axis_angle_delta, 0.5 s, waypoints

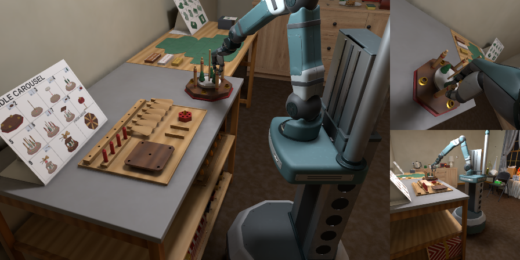R 328 -435 894, 1 -2 -100, 50 -87 2, 8, tips 15 29 125, 16 62 126, 6 44 63. Base. Camera 423 937 1486, 1 -83 -56, -100 -1 -1

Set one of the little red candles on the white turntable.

position: 2.4 3.0 2.7; rotation: -0.83 -0.28 -0.48 0.2; gripper: 1.9; thumb: 0.0 -0.6 0.0; index: 0.0 0.9 0.0; middle: 0.0 -0.1 1.1
base: 0.0 0.0 0.0
